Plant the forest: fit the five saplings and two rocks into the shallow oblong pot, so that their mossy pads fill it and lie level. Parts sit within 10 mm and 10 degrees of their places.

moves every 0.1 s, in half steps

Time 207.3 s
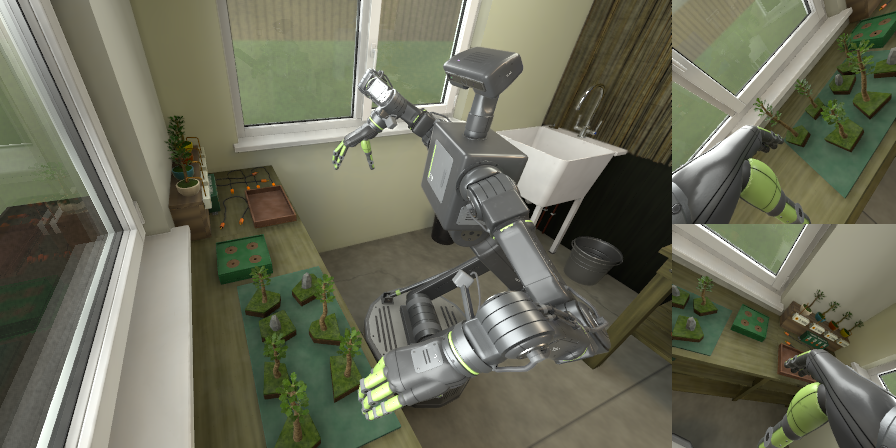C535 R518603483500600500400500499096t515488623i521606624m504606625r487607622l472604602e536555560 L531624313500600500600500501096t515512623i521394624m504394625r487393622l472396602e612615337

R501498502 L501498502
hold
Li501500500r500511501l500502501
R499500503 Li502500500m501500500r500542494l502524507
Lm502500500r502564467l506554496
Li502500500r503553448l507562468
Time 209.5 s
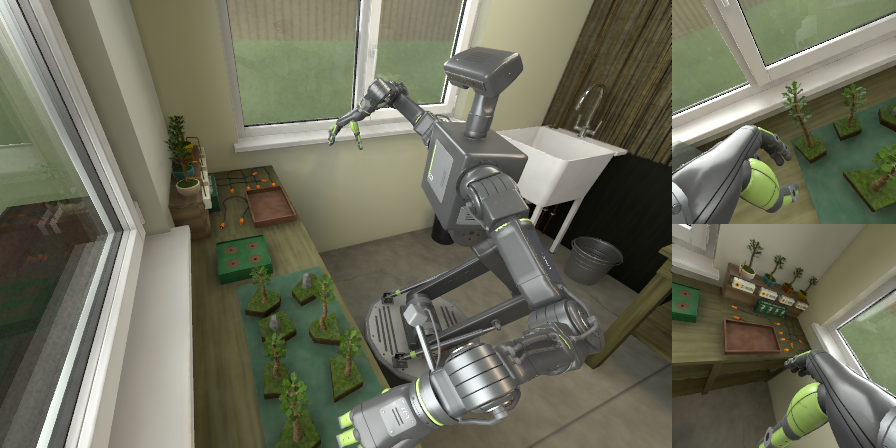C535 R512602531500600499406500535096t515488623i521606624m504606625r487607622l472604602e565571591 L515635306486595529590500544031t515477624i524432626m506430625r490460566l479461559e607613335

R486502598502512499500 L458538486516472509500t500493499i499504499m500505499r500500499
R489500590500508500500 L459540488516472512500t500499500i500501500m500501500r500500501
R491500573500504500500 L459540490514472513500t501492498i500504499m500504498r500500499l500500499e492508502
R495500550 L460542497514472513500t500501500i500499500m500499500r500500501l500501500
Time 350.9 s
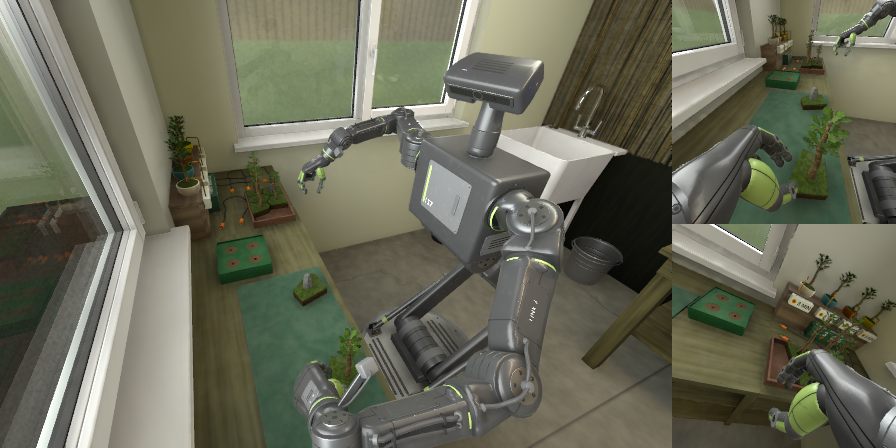C535 R482641509497599486400496493035t515522624i524572625m506572626r490540566l479539559e570588561 L504655333537581546578500437027t515474624i524433625m506432625r490460566l479461560e573623316

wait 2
R500500500 L501498497
L501500497
hold
R500498500
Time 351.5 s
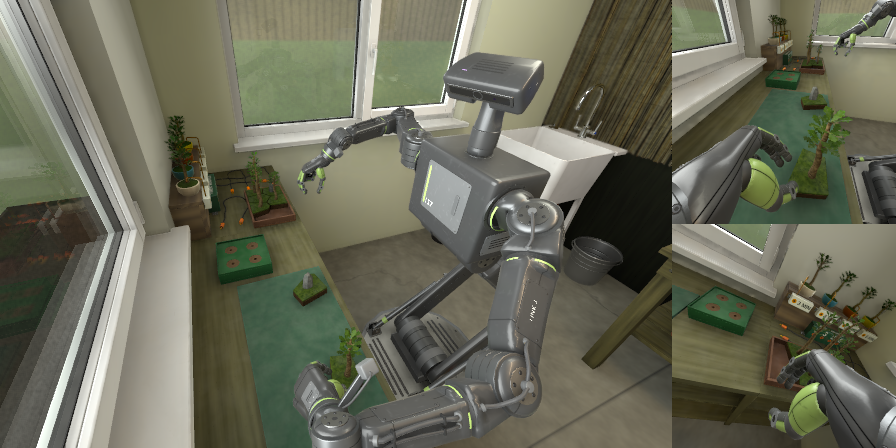C535 R481641509497599486400496493035t515522624i524572625m506572626r490540566l479539559e570588561 L504655332537581546578500437027t515474624i524433625m506432625r490460566l479461560e573622316

hold
hold
L510504510
L520512521501502502500
L528516528
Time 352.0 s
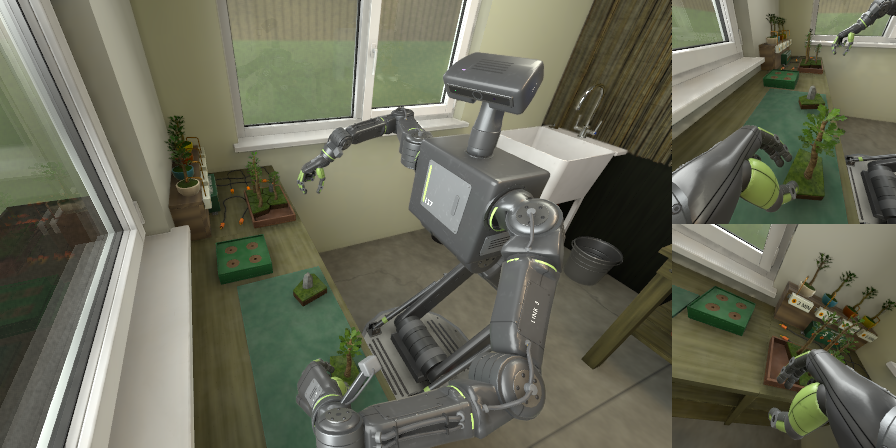C535 R481641509497599486400496493035t515522624i524572625m506572626r490540566l479539559e570588561 L506656335537581546578501437027t515474624i524433625m506432625r490460566l479461560e576624316

L528518531
L524516528
L518512522
L510506510
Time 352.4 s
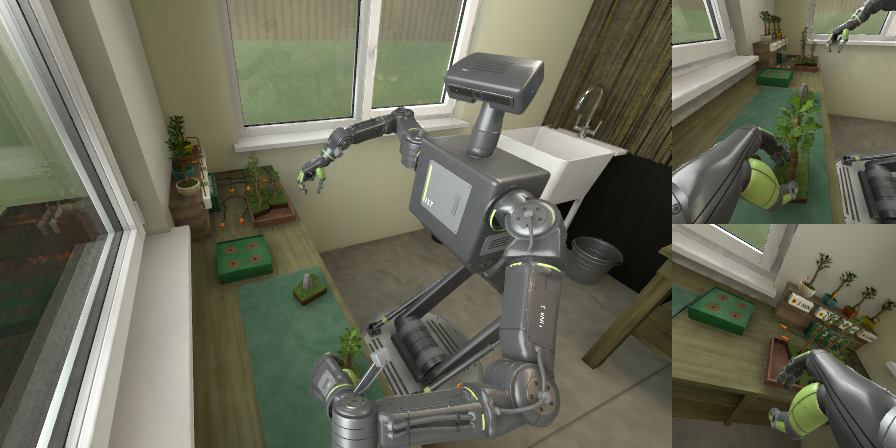C535 R482641509497599486400496493035t515522624i524572625m506572626r490540566l479539559e570588561 L511660341537581546577501437027t515474624i524433625m506432625r490460566l479461560e583628315

hold
hold
Lt500496500i500504500m500505500
hold
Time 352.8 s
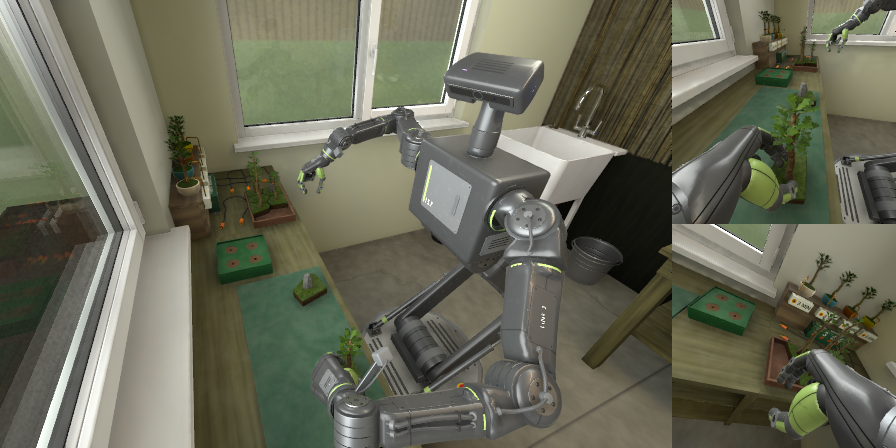C535 R481641509497599486400496493035t515522624i524572625m506572626r490540566l479539559e570588561 L511660341537581546577501437023t515473624i524434625m506434625r490460566l479461560e583629315

Lt500496500i500505500m500505500
Lt500496500i500505500m500505500
Li500505500m500505500
Lt500497500i500505500m500505500
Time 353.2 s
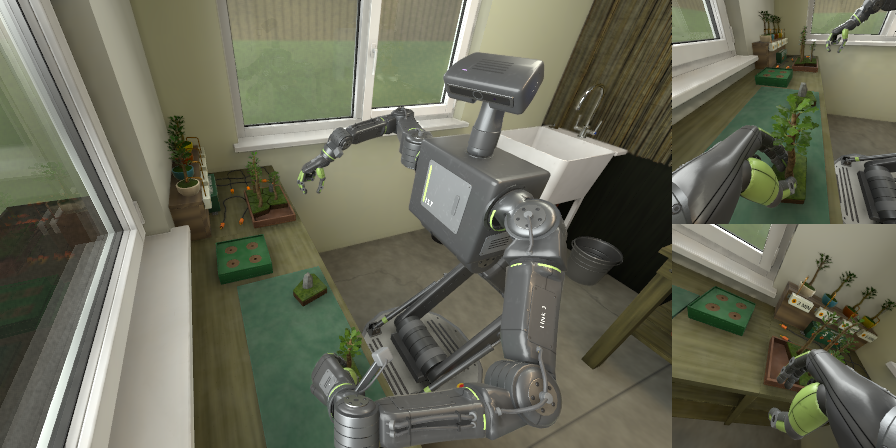C535 R481641509497599486400496493035t515522624i524572625m506572626r490540566l479539559e570588561 L511660341537581546577501437013t515468624i524440625m506441625r490460566l479461560e583629315

Lt500496500i500505500m500505500
Lt500496500i500505500m500505500
Lt500496500i500505500m500505500
Lt500499499i499501499m500501499
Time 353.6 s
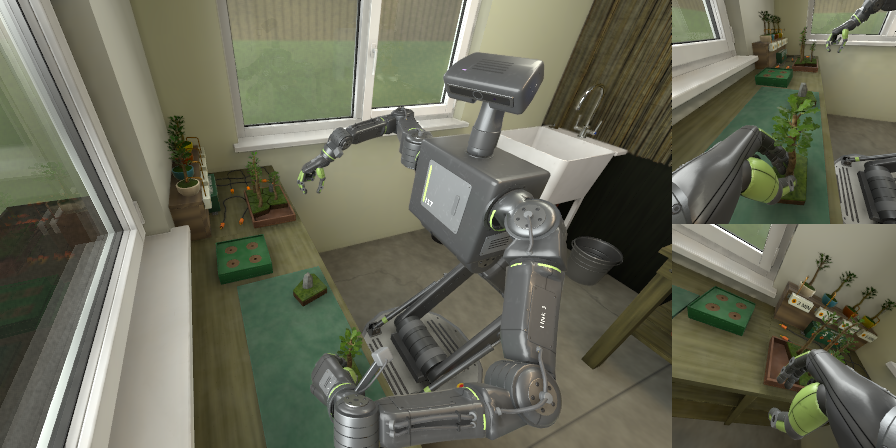C535 R481641510497599486400496493035t515522624i524572625m506572626r490540566l479539559e570588561 L511660341537581546577501437007t515466625i524444626m506445626r490460566l479461560e583629315

Lt501493498i499503499m500503498r500500499l500500499
Lt501487496i498505498m500505497r500500497l501500497
L502496499t501485495i499506498m500506497
L502482499i499507497m499507496r500500497
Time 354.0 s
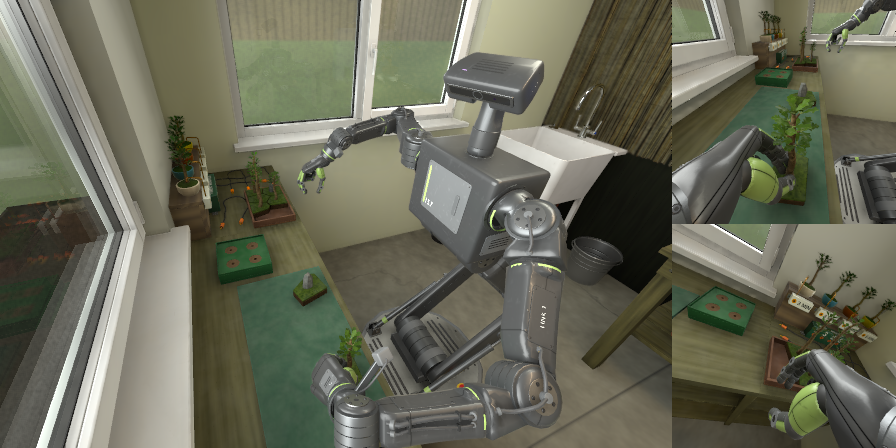C535 R481641509497599486400496493035t515522624i524572625m506572626r490540566l479539559e570588561 L511660341537581546577501437005t515464624i524445626m507444625r490460563l479461557e583629315

L500464500m499508496r500500497l501499497
L500436500t503487496i498508497
L499414498m500507497r500500497
L499404498r500499497l500500498
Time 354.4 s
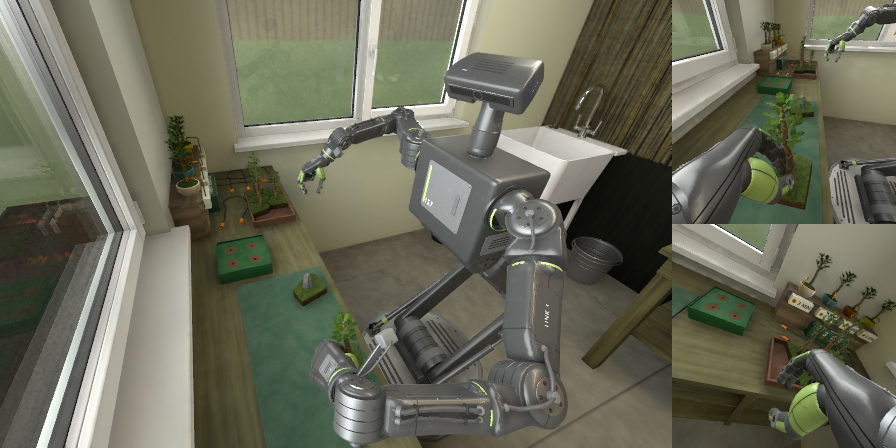C535 R481641509497599486400496493035t515522624i524572625m506572626r490540566l479539559e570588561 L511645341537581546577501437004t514464624i524444626m506445625r490460560l479460554e583625313

L500410500
L500430500r500499497l500500498e492468489
L500454500e494476492
L502476499e496490497
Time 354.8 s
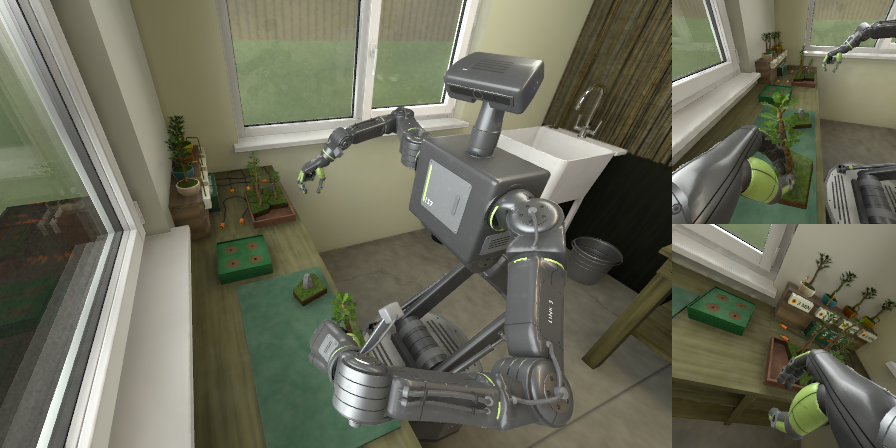C535 R481641509497599486400496493035t515522624i524572625m506572626r490540566l479539559e570588561 L511632341537581546577501437004t514463624i524444626m507445625r490459557l479460552e581618311

Lr500499499l500499499
hold
hold
Lr499499499l500499499
B499495500
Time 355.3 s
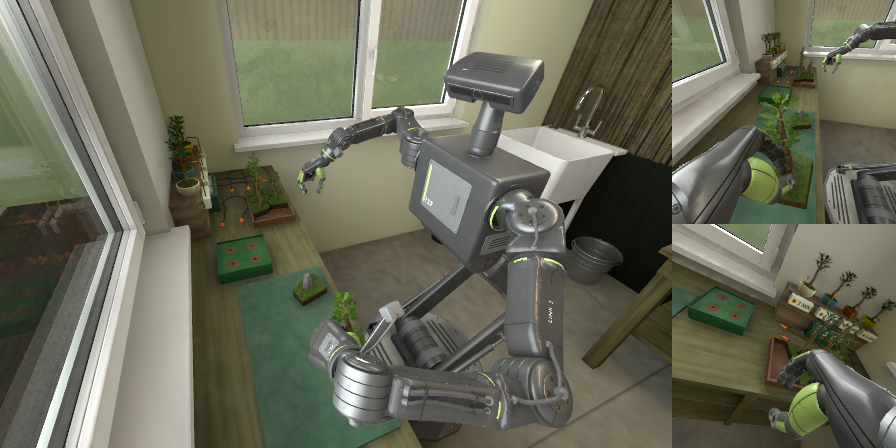C535 R481641509497599486400496493035t515522624i524572625m506572626r490540566l479539559e570588561 L511632341537581546577501437004t514463624i524444626m507445625r490458556l478459551e580618311

B497487500
B495478500
L499494507500500500500 B494469500
B492461500
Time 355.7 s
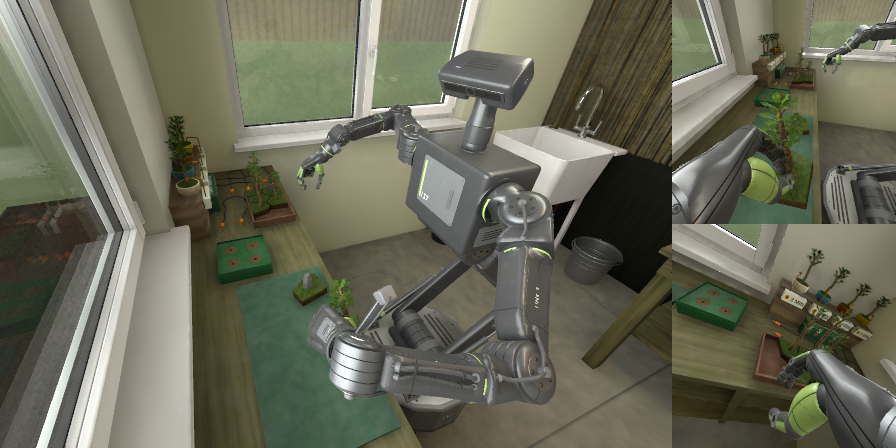C535 R480641520497599486400496493035t515522624i524572625m506572626r490540566l479539559e568588570 L510632352537581546577501437004t514463624i524444626m507445625r489458556l478458551e579618320

B491454500
B490449500
Lt504488496r500499500 B488443500
B487439500
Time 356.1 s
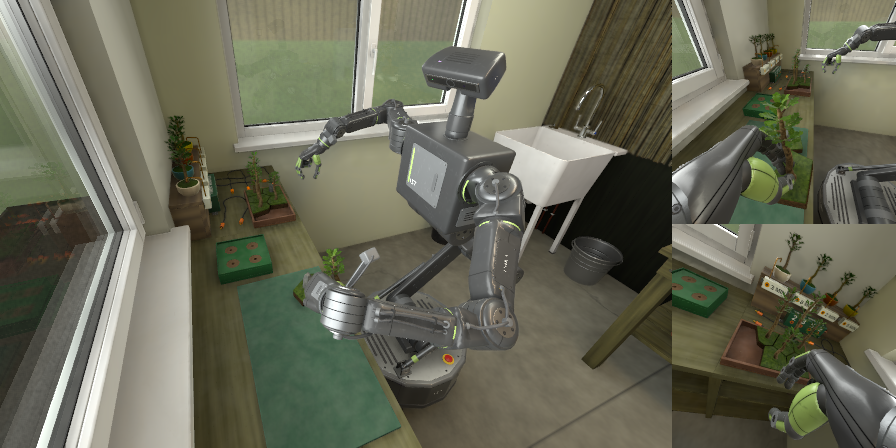C535 R476641543497599486400496493035t515522624i524572625m506572626r490540566l479539559e565588592 L506632375537581546577501437004t515464624i524444626m507445625r490457556l478458551e575618342

B487437499
B487436499
B487435500
B487436500
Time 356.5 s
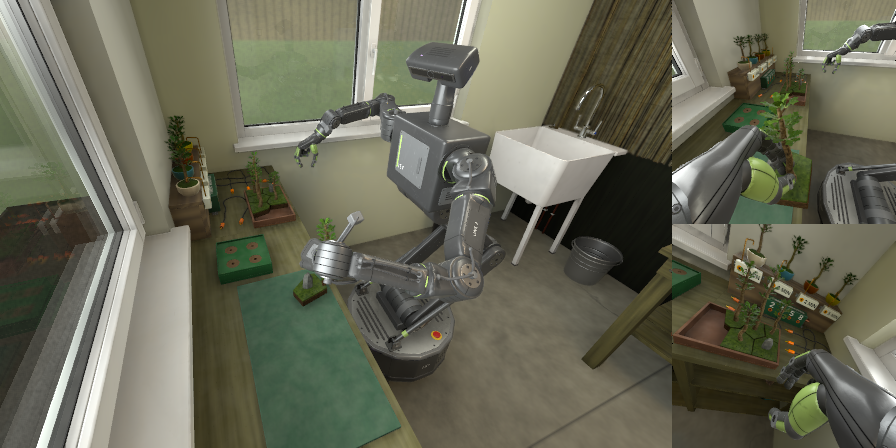C535 R471641572497599486400496493035t515522624i524572625m506572626r490540566l479539559e560588620 L501632404537581546577501437004t515464624i524444626m507446625r490457556l478459551e570618370

L500498500 B487440500
B488444500
B490449500
B491455500
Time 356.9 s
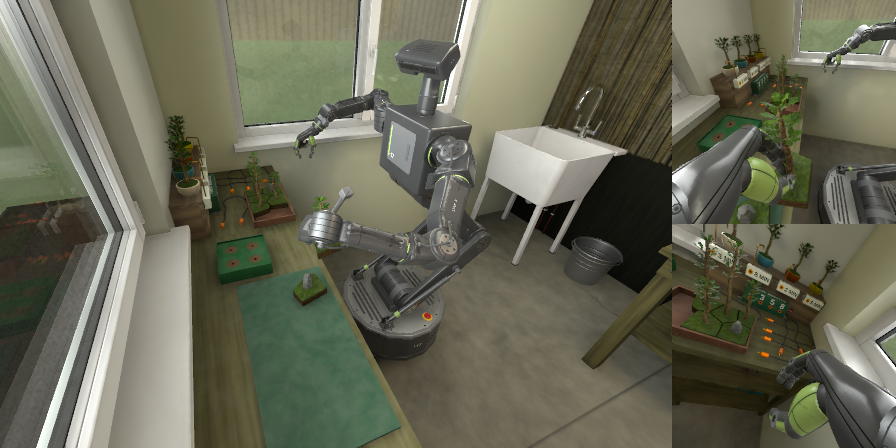C535 R467641597497599486400496493035t515522624i524572625m506572626r490540566l479539559e556588645 L497632428537581546577501436004t515464624i524444626m507446625r490457556l478459551e566618395

B492463500
B494471500
B496479500
B498488500
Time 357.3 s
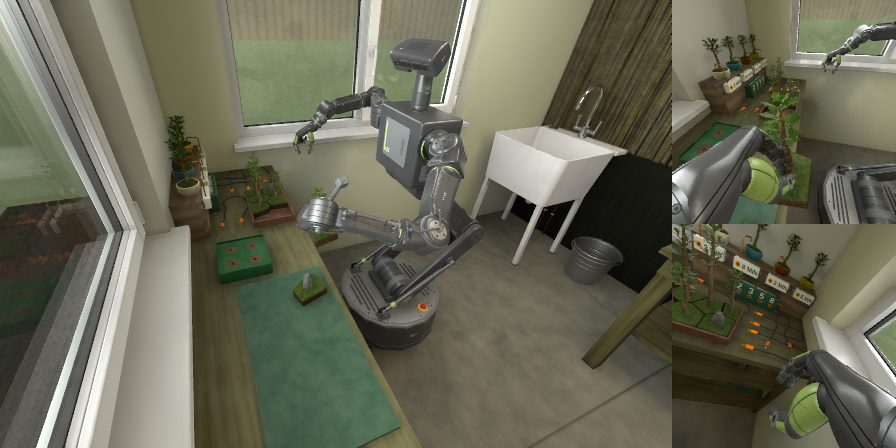C535 R465641608497599485400496493035t515522624i524572625m506572626r490540566l479539559e554588659 L495632440537581546577501436004t515464624i524444626m507446625r490457556l478459551e564618409

hold
hold
hold
hold
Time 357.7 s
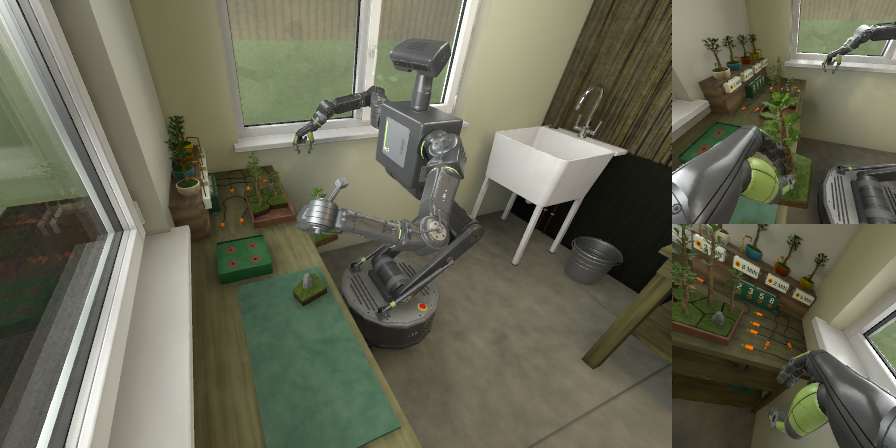C535 R465641608497599486400496493035t515522624i524572625m506572626r490540566l479539559e554588660 L495632439537581546577501437004t515464624i524444626m507446625r490457556l478459551e564618410

hold
hold
hold
hold
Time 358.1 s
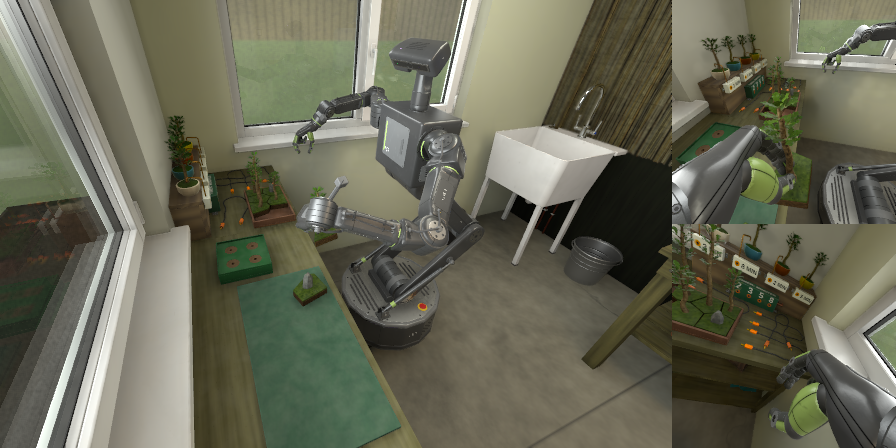C535 R465641609497599486400496493035t515522624i524572625m506572626r490540566l479539559e554588660 L495632440537581546577501436004t515464624i524444626m507446625r490457556l478459551e564618410

L502496499500494500500
L500492500501488502500
L498486505501480502500
L494484510499472503500
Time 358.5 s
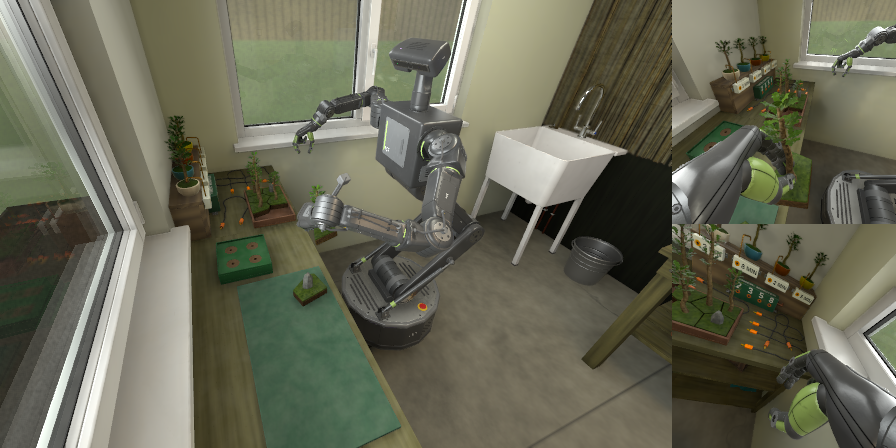C535 R465641608497599486400496493035t515522624i524572625m506572626r490540566l479539559e554588660 L494630441531581550584502446004t515464624i524444626m507446625r490457556l478459551e567619409

L487486518499466503500
L480486526499464503500
L475486534499464503500i498510496m499503498
L468484538497462504500
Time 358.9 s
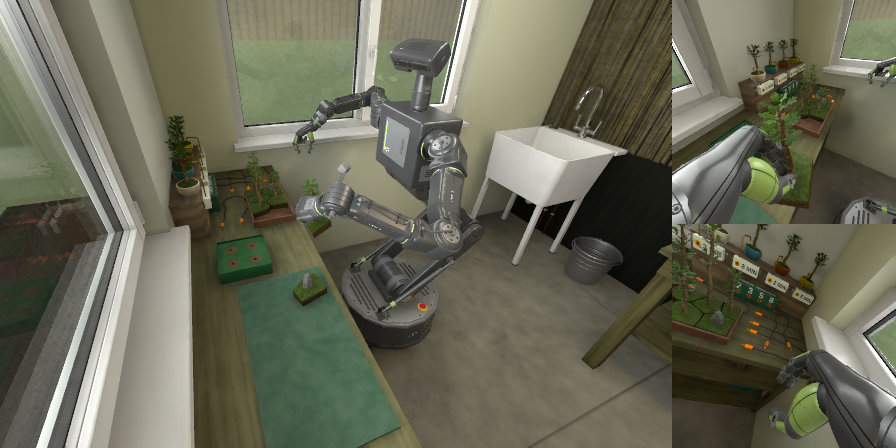C535 R465641608497599486400496493035t515522624i524572625m506572626r490540566l479539559e554588660 L489628448515582555595503470003t516464624i524444626m506448624r490457556l478459551e572620408

L464486539497462504500
L460484540500464504500m500502500
L459486538499464503500m500499501
L460488535497462504500
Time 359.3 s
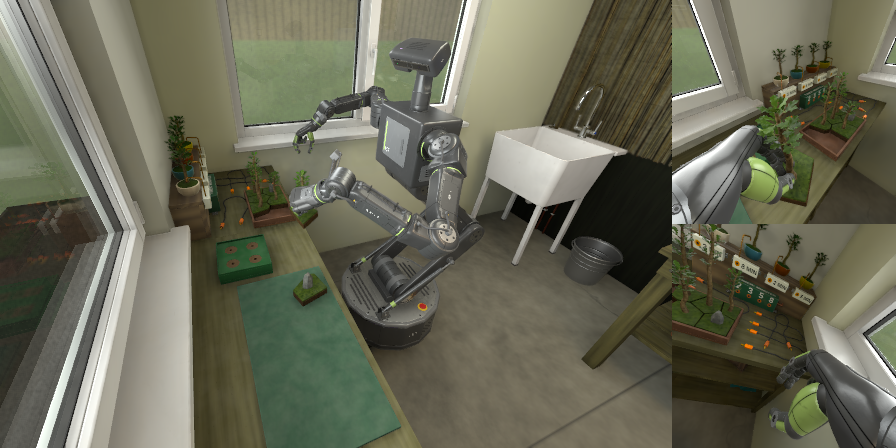C535 R465641608497599486400496493035t515522624i524572625m506572626r490540566l479539559e554588660 L479625456498583556600504497001t515463623i524443626m505450623r490457556l478459551e571620408

L460492535497462504500
L460496535498464501500
L462500536498464501500
L463502538496462502500
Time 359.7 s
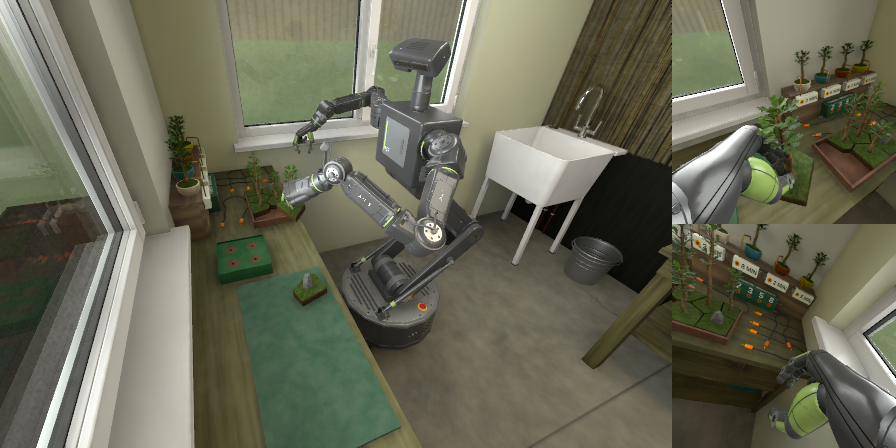C535 R465641609497599486400496493035t515522624i524572625m506572626r490540566l479539559e554588660 L470625464482584551597506525001t515462623i524443626m505449623r490457556l478459551e563622411

L465506541496462502500
L466512543496462502500i498512496m501499501
L466516543496464502500
L466518547496464502500
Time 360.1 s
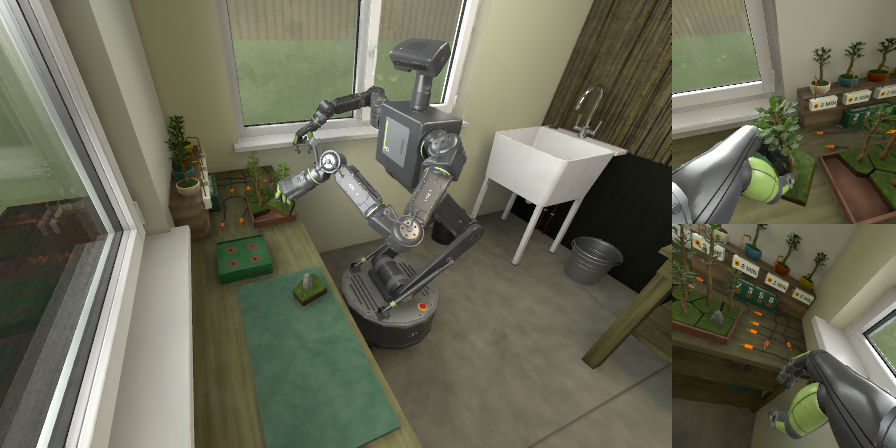C535 R465641609497599486400496493035t515522624i524572625m506572626r490540566l479539559e554588660 L462628474468585542586507550001t515462623i525444626m506449624r490457556l478459551e552625420

L467520549496462502500
L468522551496462502500
L469526553496462502500e441510572
L468528555496464500500e442506578
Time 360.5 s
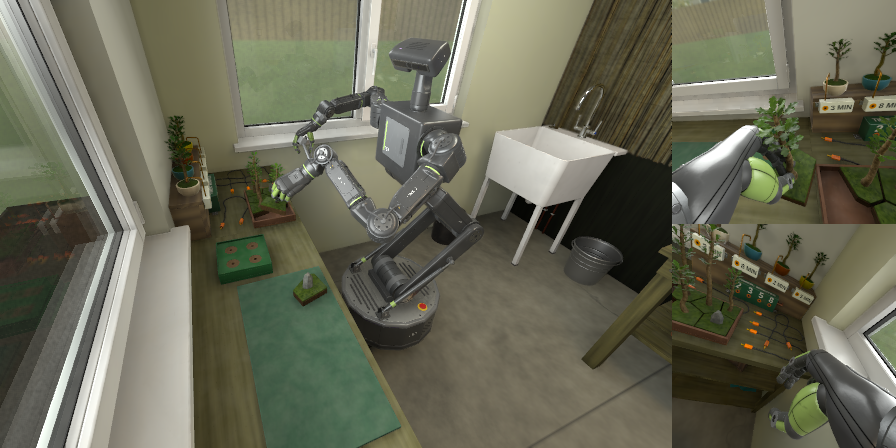C535 R465641609497599486400496493035t515522624i524572625m506572626r490540566l479539559e554588660 L454634485458586529569509572001t515462623i525444626m506449624r490457556l478459551e539629434

L468530558496464500500e446506586
L468532560496462500500e451504594
L469536562496462500500e455500599
L469538562496464500500e457488598
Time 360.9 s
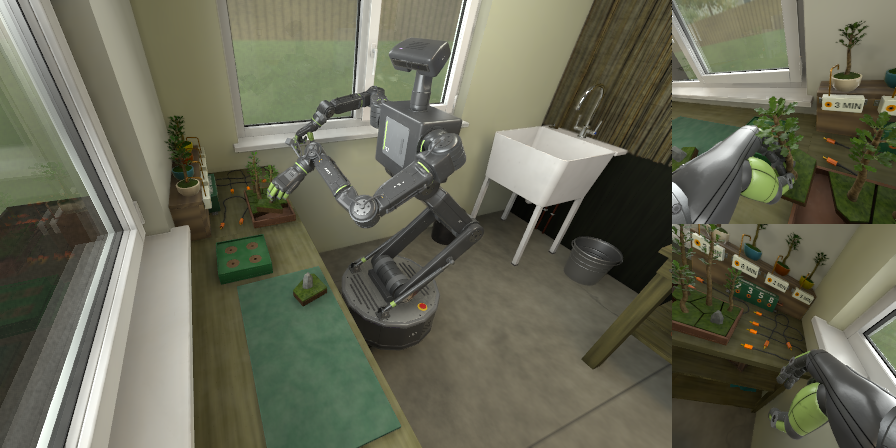C535 R465641609497599486400496493035t515522624i524572625m506572626r490540566l479539559e554588660 L446643498452587514546511588001t515462623i525444626m506449624r490457556l478459551e528630454

L474538557496468500500e459472585
L476532549498470501500e463462576
L484526534498478501500e476472561
L492518520498486501500e487482539
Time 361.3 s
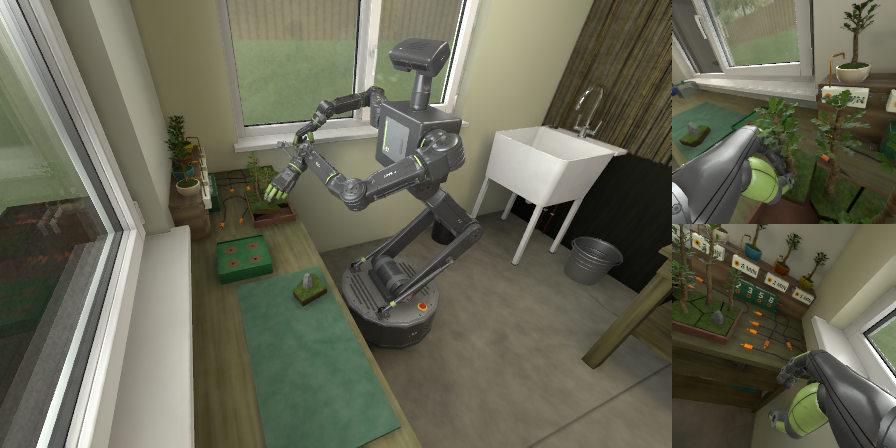C535 R465641609497599486400496493035t515522624i524572625m506572626r490540566l479539559e554588660 L441650507451587502528513595001t515462623i525444626m506449624r490457556l478459551e521624471

L499508507500494500500e492486518
Le493488504
hold
L501498497500500500500e495490498
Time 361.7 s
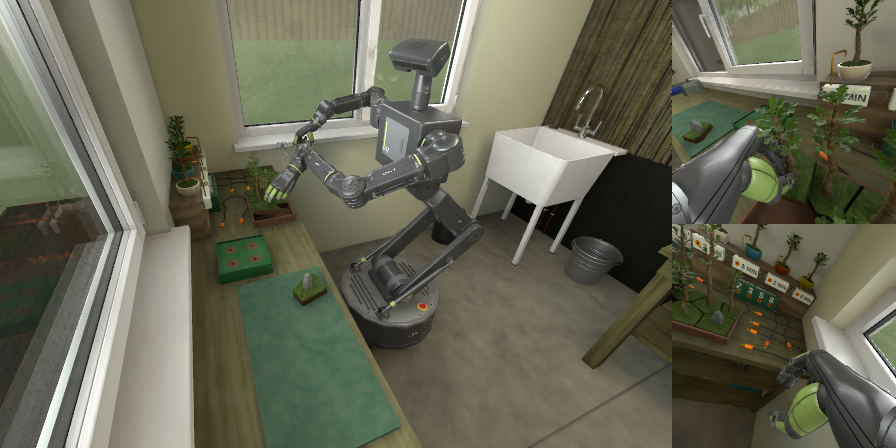C535 R465641608497599486400496493035t515522624i524572625m506572626r490540566l479539559e554588660 L441651508451587502526513596001t515462623i525444626m506449624r490457556l478459551e519622472

hold
hold
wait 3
L504496498501496497500
L504496498502494495500t505489497i497512495m500499501e494486510
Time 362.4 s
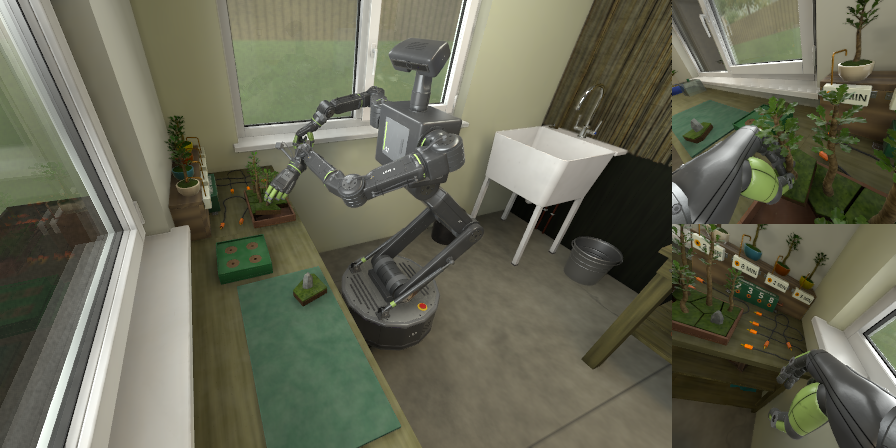C535 R465641609497599486400496493035t515522624i524572625m506572626r490540566l479539559e554588660 L441651507452588501525513596001t515462623i525444626m506449624r490457556l478459551e519621472

L504496498503492494500
L504498495503490494500e490480512
L504500495504488491500
L503498496504488491500e491478516
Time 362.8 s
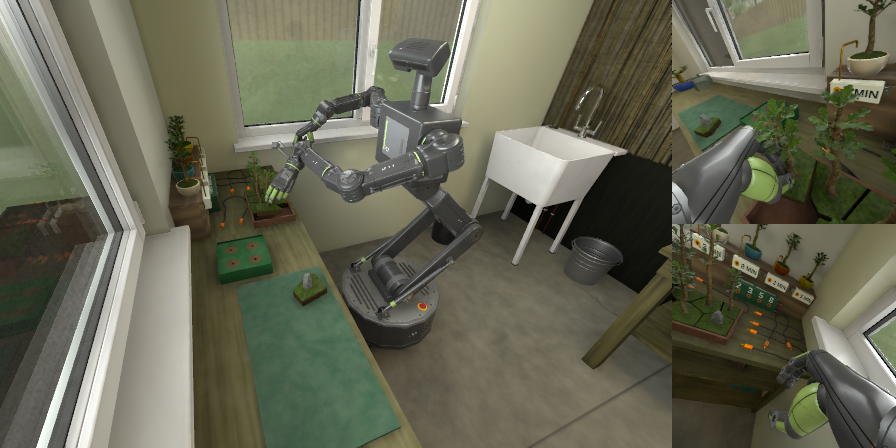C535 R465641609497599486400496493035t515522624i524572625m506572626r490540566l479539559e554588660 L442651507457590500519509598001t515462624i525444626m506448625r490457556l478459551e517617474

L504498498502492492500
L503496496502494495500e495484507
hold
L503498496500498500500e496488502
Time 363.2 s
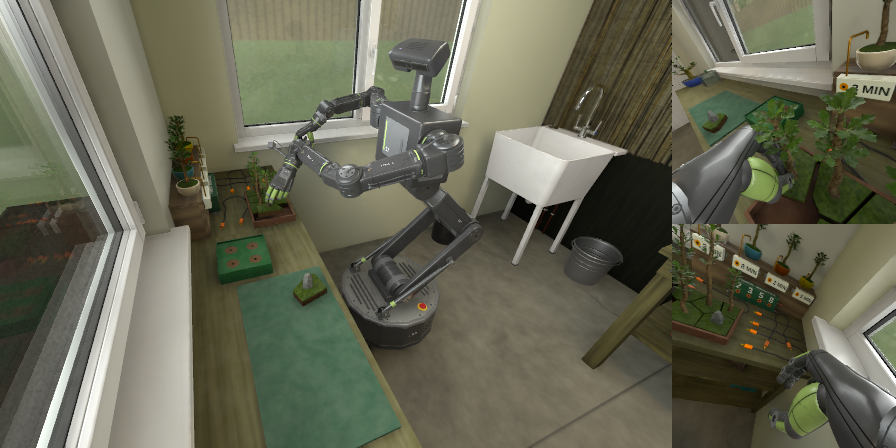C535 R465641609497599486400496493035t515522624i524572625m506572626r490540566l479539559e554588660 L442651507461592499515507599001t515462624i525444626m506448625r490457556l478459551e516614476

Le496486500
hold
hold
hold
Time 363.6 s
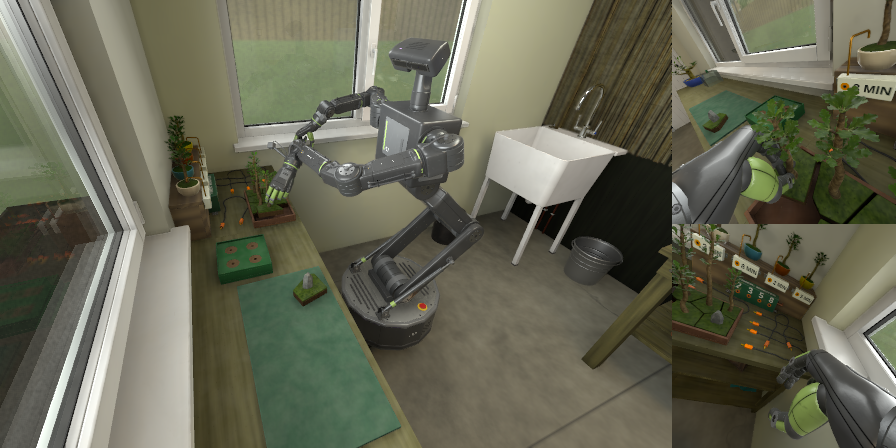C535 R465641609497599486400496493035t515522624i524572625m506572626r490540566l479539559e554588660 L442651507461592499514507599001t515462624i525444626m506448625r490457556l478459551e516612475

L502496499502500499500e496490502
L500498500503498496500e496484505
L499502498503498496500e495486507
L500506500503498496500e498490508
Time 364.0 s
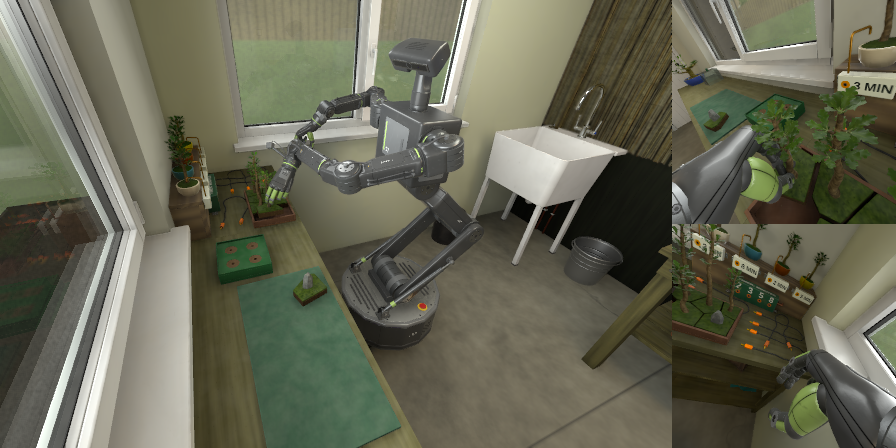C535 R465641609497599486400496493035t515522624i524572625m506572626r490540566l479539559e554588660 L442652507463593500513505599001t515462624i525444626m506448625r490457556l478459551e515610475

L499510498t506489496i496512495e498490505
L498512496e498494505
L494510492e498496505
L491510491e498494505
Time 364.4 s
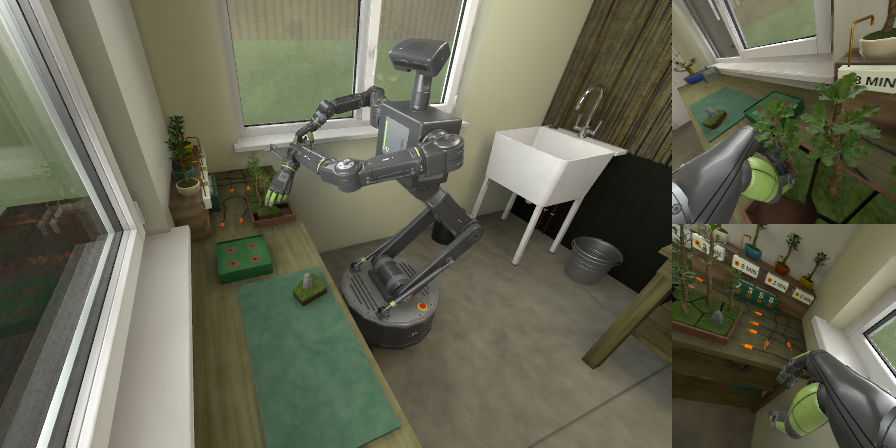C535 R465641609497599486400496493035t515522624i524572625m506572626r490540566l479539559e554588660 L441655506464593500513505599002t515463624i524444626m506448625r490457556l478459551e514609476

L488508490
L490508490
L491508491
L494510494
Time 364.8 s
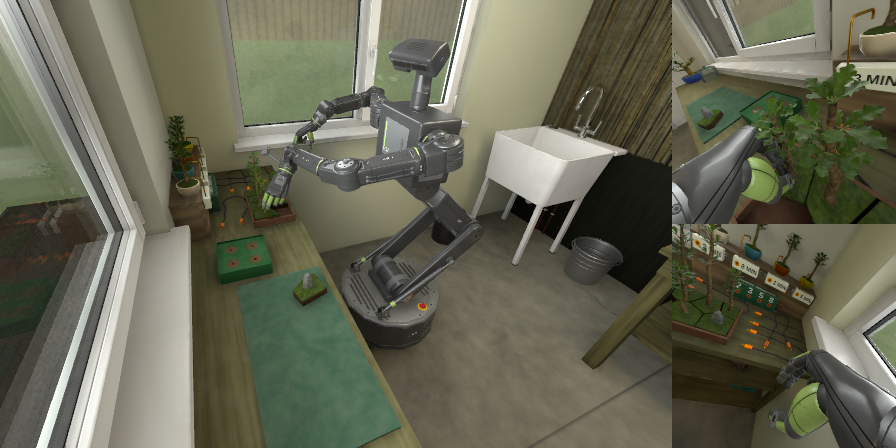C535 R465641609497599486400496493035t515522624i524572625m506572626r490540566l479539559e554588660 L438658505464593500513504599002t515463624i524444626m506448625r490457556l478459551e514609477

L498504496m500504497
L501500497
hold
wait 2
L502498499t503494498i499506498
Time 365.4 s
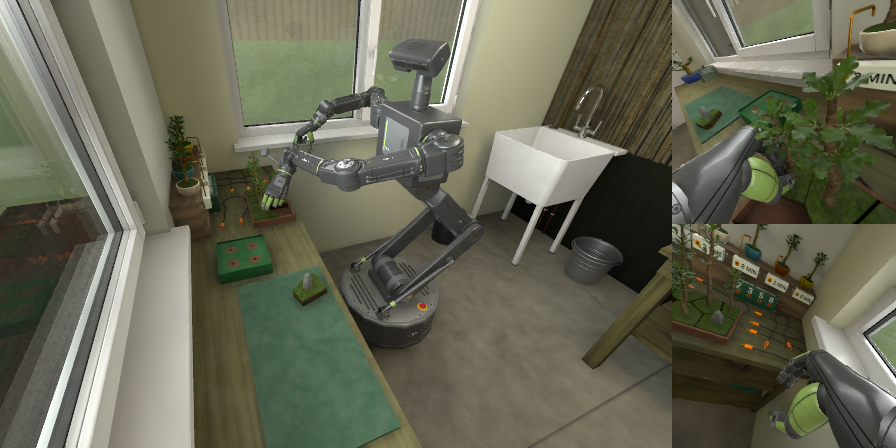C535 R465641609497599486400496493035t515522624i524572625m506572626r490540566l479539559e554588660 L438658504464593500513505599000t515463624i523444626m506452622r490457556l478459551e514609477

L504498500t500499500i500500501
Lt500502500i500498500m500498500
L506496499t500504500i500496499m500495500
L512494498t500511500i501487500m501485502r500501502l500501501
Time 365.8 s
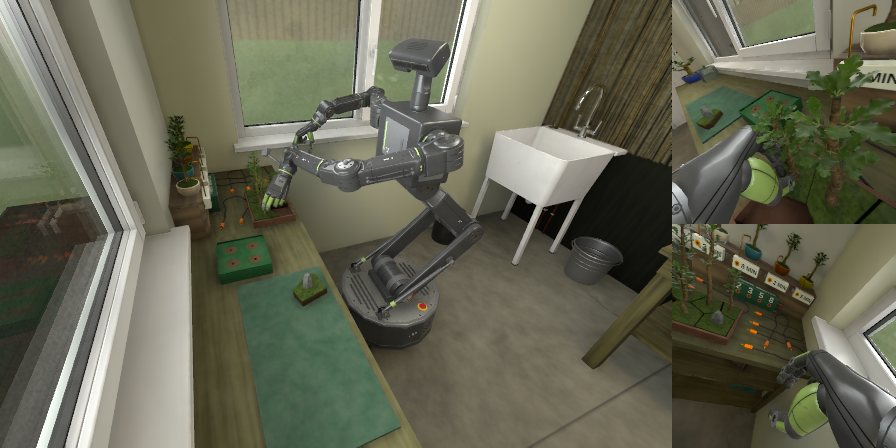C535 R465641609497599486400496493035t515522624i524572625m506572626r490540566l479539559e554588660 L439658504464593500513505599006t515466624i524441626m506449622r490457556l478459551e515609477

L521492498t500511500i500487499m500484503r500502505l501502505
L529488496t500507501i499488499r500501504l500501504
L533486494t500502500i499498499m500493501r501503504l501502504
L530482493i500502500r500502504l501501504e500492475
